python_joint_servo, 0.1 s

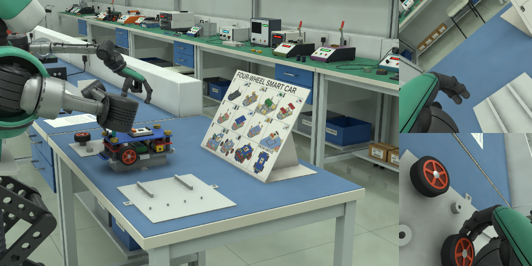R joints 79 2 -88 92 40 -61 17, 440 214 40, 33 -10 -94, 28 96 0, 51, tips 14 12 124, 24 78 125, 6 78 125, -9 40 60, -21 39 54. L joints 108 70 -99 106 69 -59 42, 568 300 138, 0 0 -100, -100 1 0, 66, tips 15 -6 124, 23 -88 126, 6 -87 126, -10 -40 66, -21 -39 60. Torso joints 214. Base. Camera -133 -1623 583, 43 86 -27, 89 -45 -1
right.servo_j([1.388, 0.028, -1.544, 1.611, 0.704, -1.073, 0.300])
right.gripper.move(0.051)
right.move_thumb(0.014, 0.012, 0.124)
right.move_index(0.024, 0.078, 0.125)
right.move_middle(0.006, 0.078, 0.125)
right.move_ring(-0.009, 0.040, 0.060)
right.move_little(-0.021, 0.039, 0.054)
left.servo_j([1.887, 1.224, -1.731, 1.858, 1.204, -1.034, 0.741])
left.gripper.move(0.066)
left.move_thumb(0.015, -0.006, 0.124)
left.move_index(0.023, -0.088, 0.126)
left.move_middle(0.006, -0.087, 0.126)
left.move_ring(-0.010, -0.040, 0.066)
left.move_little(-0.021, -0.039, 0.060)
torso.move(0.214)
base.move(0.000, 0.000, 0.000)

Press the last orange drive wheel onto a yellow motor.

right.servo_j([1.391, 0.030, -1.541, 1.616, 0.709, -1.080, 0.299])
right.gripper.move(0.036)
right.move_thumb(0.017, 0.035, 0.120)
right.move_index(0.023, 0.066, 0.124)
right.move_middle(0.006, 0.068, 0.123)
right.move_ring(-0.010, 0.041, 0.058)
right.move_little(-0.021, 0.040, 0.053)
left.servo_j([1.888, 1.224, -1.731, 1.857, 1.206, -1.035, 0.740])
left.gripper.move(0.067)
left.move_index(0.023, -0.087, 0.126)
